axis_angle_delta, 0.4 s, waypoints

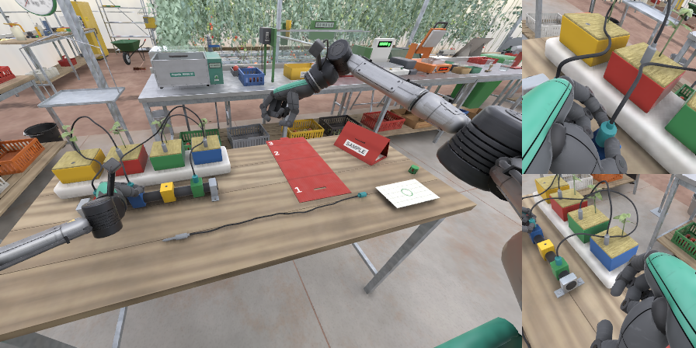R 595 -205 1107, -29 40 -87, 82 57 -1, 17, tips 17 25 106, 17 70 107, 6 43 74, -10 40 66, -22 39 60. L 641 212 932, 72 -39 -58, -49 -87 -3, 5, tips 20 -33 105, 18 -60 107, 6 -45 63, -11 -43 55, -22 -41 51. Base. Head -16 35. Camera 120 -25 1350, 74 -23 -64, -28 -96 2

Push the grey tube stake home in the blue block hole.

right position: 0.1 0.0 0.0; gripper: 1.8; thumb: 0.0 -0.1 0.1; index: 0.0 -0.1 0.0; middle: -0.1 0.0 0.0; ring: 0.0 0.0 -0.1; little: 0.0 0.0 0.0
left position: -0.1 -0.1 -0.9; rotation: -0.22 0.96 -0.19 0.3; gripper: 0.0; thumb: 0.0 -1.7 -0.8; index: 0.4 1.9 -1.2; middle: 0.0 0.0 0.0; ring: 0.1 0.0 0.0; little: 0.1 0.0 0.0
base: 0.0 0.0 0.0
